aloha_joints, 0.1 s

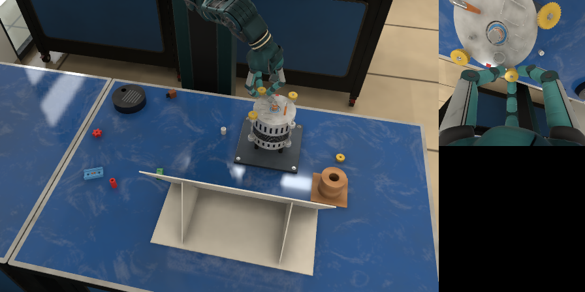R joints -40 10 104 26 -84 141, 355 294 176, 0 0 -100, -11 -99 0, 25, tips 0 -22 151, 18 10 152, -17 10 152. Torso joints 826. Base. Camera 1214 387 981, -61 -16 -78, -24 97 -1
[-0.699, 0.182, 1.812, 0.460, -1.466, 2.454, 0.17, 0.000, -0.022, 0.151, 0.018, 0.010, 0.152, -0.017, 0.010, 0.152, 0.826, 0.000, 0.000, 0.000]

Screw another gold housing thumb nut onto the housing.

[-0.652, 0.269, 1.688, 0.672, -1.709, 2.014, 0.16, 0.000, -0.020, 0.152, 0.019, 0.010, 0.152, -0.017, 0.010, 0.153, 0.826, 0.000, 0.000, 0.000]
